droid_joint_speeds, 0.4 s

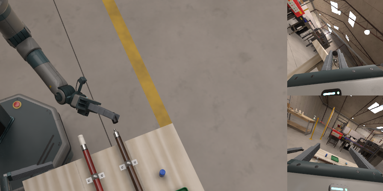R joints 35 79 -49 140 -7 -16 -118, 548 -215 314, 74 67 -7, 65 -68 33, 128. L joints -10 14 -26 100 -135 -30 27, 563 137 34, 93 -15 33, -36 -35 86, 20. Torso joints 765. Camera 845 -339 1444, -14 39 -91, 92 38 2

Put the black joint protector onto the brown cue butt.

[0.00, 0.00, 0.00, 0.00, 0.00, 0.00, 0.00, 0.00, 0.01, -0.02, -0.04, -0.06, -0.02, -0.05, 0.01, 1.00, 0.000]
